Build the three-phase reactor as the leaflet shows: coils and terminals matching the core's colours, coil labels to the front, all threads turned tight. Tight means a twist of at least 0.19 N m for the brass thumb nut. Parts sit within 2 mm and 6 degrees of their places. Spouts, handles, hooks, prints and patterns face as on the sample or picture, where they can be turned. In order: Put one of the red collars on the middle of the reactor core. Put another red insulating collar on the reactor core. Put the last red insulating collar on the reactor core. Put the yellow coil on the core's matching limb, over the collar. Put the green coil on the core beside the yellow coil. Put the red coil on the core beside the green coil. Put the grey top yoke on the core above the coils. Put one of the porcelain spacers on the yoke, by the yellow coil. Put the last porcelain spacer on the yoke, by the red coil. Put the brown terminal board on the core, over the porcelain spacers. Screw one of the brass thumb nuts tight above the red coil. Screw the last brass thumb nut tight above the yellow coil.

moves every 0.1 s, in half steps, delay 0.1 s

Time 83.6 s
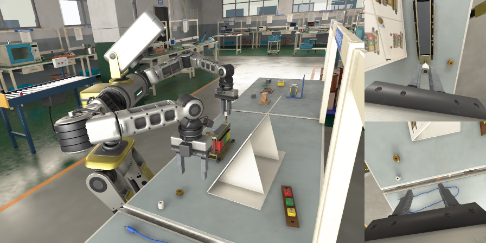C521 R501604412500600500588500452064e433553388 L550608550501600500428500569019e505544606

L500512500
L500516500
L500520500
L500528500
L500532500
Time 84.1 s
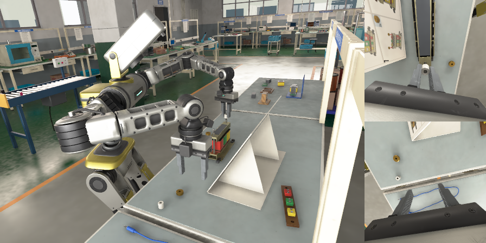C521 R501604412500600500588500452064e433553388 L550612550501600500428500569019e505546606

L500528500
L500518500
L500510500
L500506500
hold
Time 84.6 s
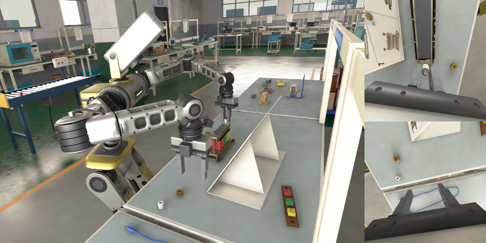C521 R501604412500600500588500452064e433553388 L550618550501600500428500569019e506549606

hold
L500502500500500500510
hold
hold
hold
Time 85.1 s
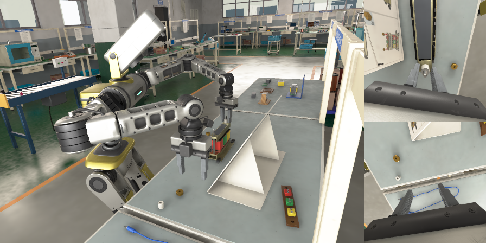C521 R501604412500600500588500452064e433553388 L550618550501600500428500569029e506549606

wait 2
R484518512 L500472500e496480498
R464538524 L498446504
R444556534 L488440522
R436566540500500500472 L478452546
R432572544 L466470576
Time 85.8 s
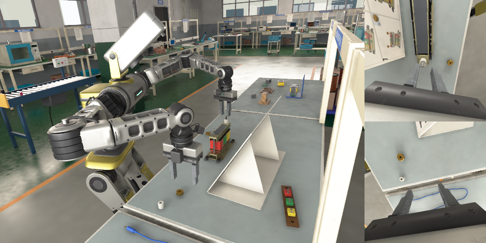C521 R493613418500600500588500452064e429557387 L548609553501600500428501569029e504545608

R430574544 L457486594
R430572544 L453494604
R434570542 L453494604e424516574
R448562534 L453494604
R464552524 L453494600
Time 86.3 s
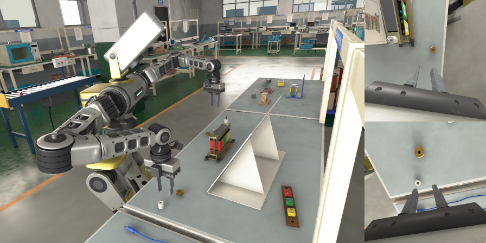C521 R475632429500600500588500452036e418565387 L537605579501600500428501569029e487547628

R480538512 L460496584
R492526504 L472496562
R500516500 L486496532502500502500
R500510500
R500506500
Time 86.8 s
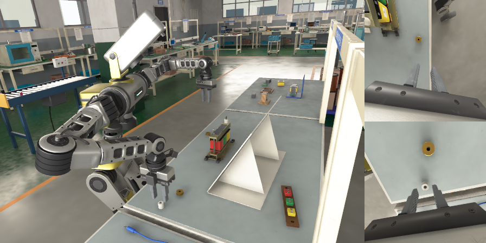C521 R471640432500600500588500452036e418566387 L529604595500600500428500569029e471554639

hold
hold
hold
R500508500
R500518500
R500524498
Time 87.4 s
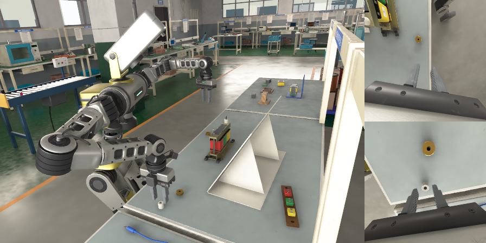C521 R471642432500600500588500452036e418566387 L529604595500600500427500569029e472554639

R500524500
R500522500
R500516500
R500508500
R500504500
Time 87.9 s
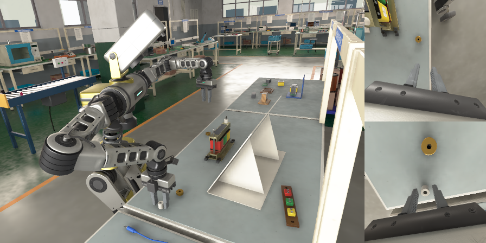C521 R471647432500600500588500452036e421566387 L529604595500600500427500569029e472554639

hold
hold
hold
R500500500500500500473
hold
hold
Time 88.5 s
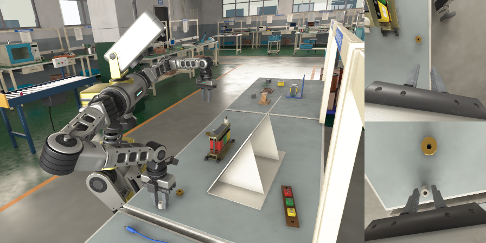C521 R471647432500600500588500452019e422566387 L529604595500600500427500569029e472554639

hold
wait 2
R506478510
R518456524
R536448548e566488500 L500500502e500498500
R552454572 Le500500500
